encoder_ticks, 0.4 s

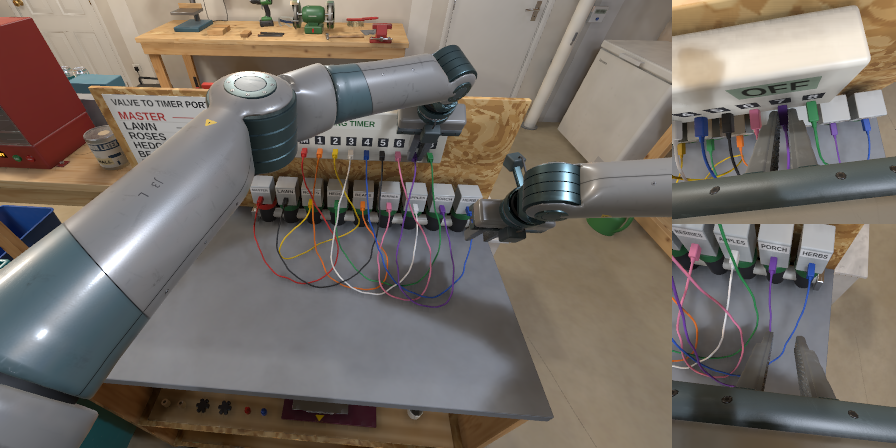R joints 108 51 -124 122 -123 59 -98, 633 -284 172, 50 0 -87, 0 -100 0, 30. L joints 96 -10 -96 50 73 -75 63, 809 -146 268, 48 0 -88, -1 -100 0, 13. Torso joints 801. Base. Head 4 44. Camera 135 4 670, 72 5 -70, 7 -100 0
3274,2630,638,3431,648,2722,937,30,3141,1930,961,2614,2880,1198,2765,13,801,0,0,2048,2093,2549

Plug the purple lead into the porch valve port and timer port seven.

3275,2631,639,3435,646,2725,940,30,3143,1939,957,2642,2866,1199,2787,34,801,1,0,2048,2093,2549
